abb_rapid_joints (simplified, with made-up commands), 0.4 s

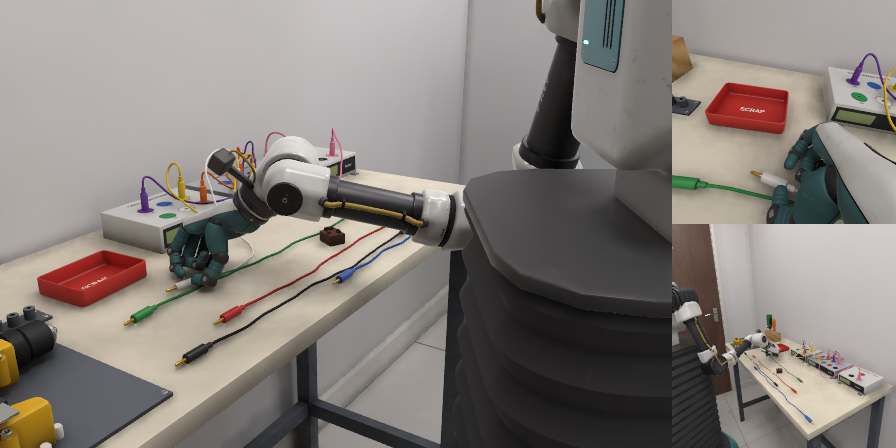R joints 2 17 103 9 -58 54, 503 -312 2, 30 38 -88, 78 -63 0, 10, tips 18 30 107, 17 65 108, 6 43 74, -10 40 66, -22 39 60. Torso joints 362. Base. Camera 250 531 390, 5 -94 -33, -100 -5 -1
MoveAbsJ [2.2,16.8,103.1,8.6,-58.3,54.2], v10, fine, tool0;
g_MoveTo 9.6;
Set_thumb [17.5,29.5,106.8];
Set_index [17.4,65.2,108.1];
Set_middle [6.3,43.1,74.0];
Set_ring [-9.6,40.0,65.8];
Set_little [-21.5,38.9,59.6];
Set_torso [362.1];
Set_base [0.0,0.0,0.0];

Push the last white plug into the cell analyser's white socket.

MoveAbsJ [4.1,17.5,100.3,9.7,-57.5,53.6], v40, fine, tool0;
g_MoveTo 9.5;
Set_thumb [17.6,29.2,106.6];
Set_index [17.5,65.1,107.8];
Set_middle [6.3,43.3,74.2];
Set_ring [-9.6,39.9,65.8];
Set_little [-21.4,38.9,59.7];
Set_base [0.0,-0.1,0.0];
